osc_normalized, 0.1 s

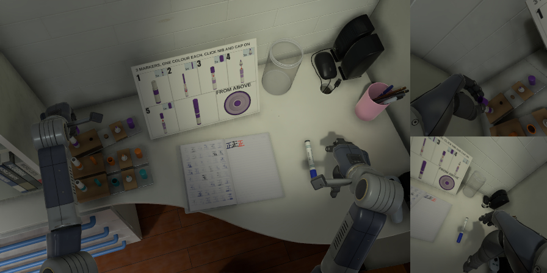R 458 -129 206, 0 0 -100, 100 0 0, 96, tips 15 -12 123, 21 106 124, 4 106 125, -13 107 122, -28 104 102. L 556 561 138, 0 0 -100, -90 -43 0, 12, tips 15 -33 124, 23 -61 126, 6 -58 125, -10 -41 61, -21 -40 56. Base. Camera 137 178 1132, 39 1 -92, 7 -100 1

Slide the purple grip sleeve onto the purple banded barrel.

[0.000, 0.000, 0.000, 0.000, 0.000, 0.000, -1.00, 0.000, 0.000, 0.000, 0.000, 0.000, 0.000, 0.000, 0.000, 0.000, 0.000, 0.000, 0.000, 0.000, 0.000, 0.000, -0.021, 0.036, -0.001, 0.000, 0.000, 0.000, 1.00, 0.000, 0.000, 0.000, 0.000, 0.000, 0.000, 0.000, 0.000, 0.000, 0.000, 0.000, 0.000, 0.000, 0.000, 0.000, 0.000, 0.000, 0.000]
